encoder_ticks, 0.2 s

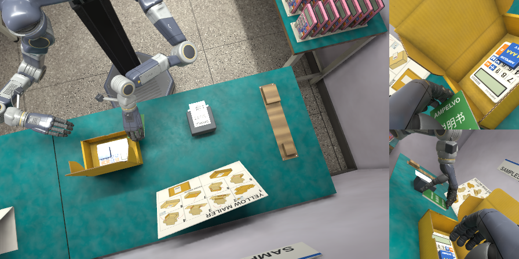R joints 98 38 -55 103 98 -97 -58, 368 -330 947, 26 34 -90, 56 71 43, 45, tips 15 17 125, 21 77 125, 4 77 125, -12 78 122, -27 80 110. L joints 5 61 -69 89 34 -85 47, 490 -80 900, -4 2 -100, -91 41 4, 96, tips 15 12 123, 21 -105 124, 4 -105 125, -13 -105 121, -28 -100 105. Torso joints 540. Base. Camera 813 63 1937, -17 9 -98, 46 89 0
3168,2480,1418,3220,3165,945,1386,45,15,17,125,21,77,125,4,77,125,-12,78,122,-27,80,110,2108,2747,1260,3066,2431,1087,2582,96,15,12,123,21,-105,124,4,-105,125,-13,-105,121,-28,-100,105,540,0,0,2048

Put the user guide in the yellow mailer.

3168,2480,1417,3220,3164,945,1386,45,15,17,124,21,78,125,4,77,125,-12,78,122,-27,80,110,1980,2771,1274,2963,2375,1081,2692,87,14,-2,126,21,-99,126,4,-102,126,-13,-101,122,-28,-101,104,541,0,0,2048
